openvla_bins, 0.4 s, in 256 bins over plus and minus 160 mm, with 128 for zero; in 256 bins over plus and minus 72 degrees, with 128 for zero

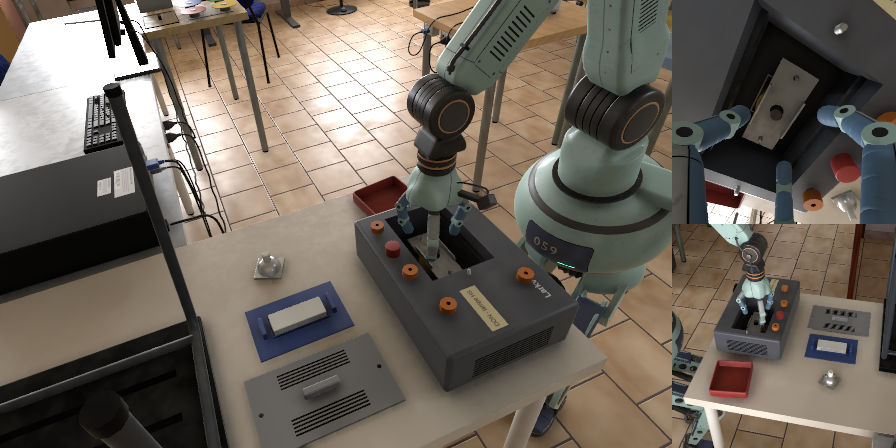R 170 22 806, 9 76 65, -93 30 -22, 75, tips 0 -46 147, 39 23 147, -40 23 147. Base. Camera 664, -9 -75 -65

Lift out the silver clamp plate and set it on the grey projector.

128 130 130 128 128 128 135 128 128 128 128 128 128 128 128 128 128 128 128
